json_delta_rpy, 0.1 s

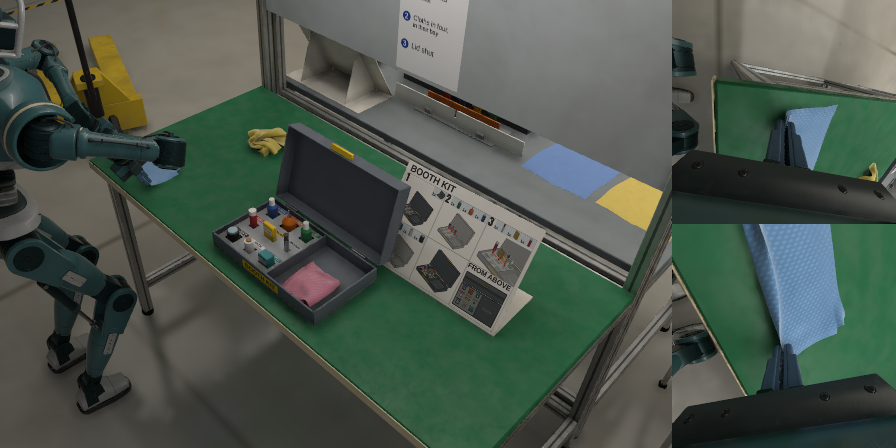R 344 -111 824, 42 0 -91, 91 -2 42, 2. L 349 109 823, 42 1 -91, 91 -1 42, 3. Base. Camera -365 -1763 2094, 52 55 -65, 74 -68 1

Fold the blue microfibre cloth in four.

{"right": {"position": {"x": -3.0, "y": -0.1, "z": 0.3}, "rotation": {"roll": -0.3, "pitch": 1.5, "yaw": 0.0}, "grip": 0.03}, "left": {"position": {"x": -3.7, "y": -0.1, "z": 0.6}, "rotation": {"roll": 0.1, "pitch": 1.0, "yaw": -0.1}, "grip": 0.03}}
